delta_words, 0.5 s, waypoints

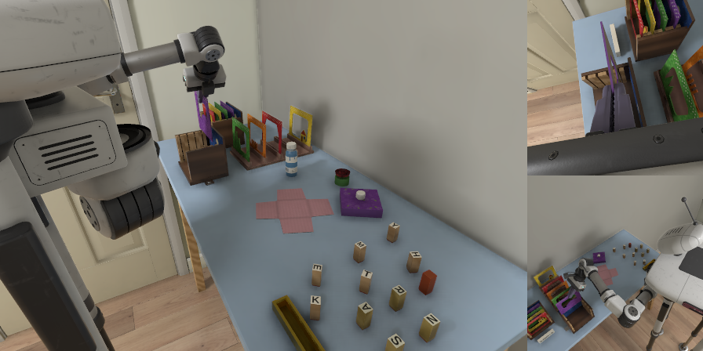R -203 240 952, -29 74 61, 90 0 43, 2. Base. Camera 491, -2 48 88, 100 5 0

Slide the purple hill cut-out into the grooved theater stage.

R right 2 down 57 near 1 ccw 1 tipright 1 close 2 B500500500
